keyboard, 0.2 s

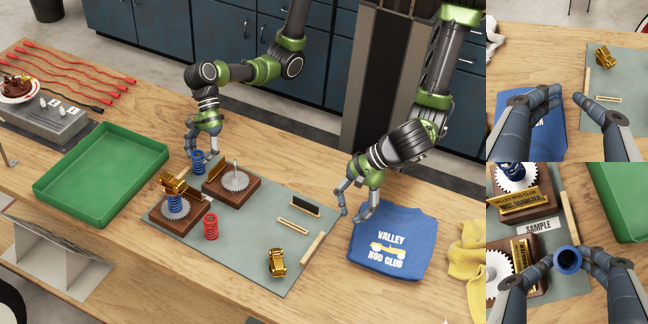R -137 1162 1184, -29 91 -31, -73 0 68, 31, tips 0 -24 145, 12 24 147, -12 24 147. L 252 1057 878, -23 91 -35, -85 -2 52, 16, tips 0 17 146, 12 -16 147, -12 -16 147. Base. Camera 1232, 0 71 71, 100 1 0

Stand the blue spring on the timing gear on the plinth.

R> d1 r13 s1 x15 thumb 0 1 0 index 0 -1 0 L> x1
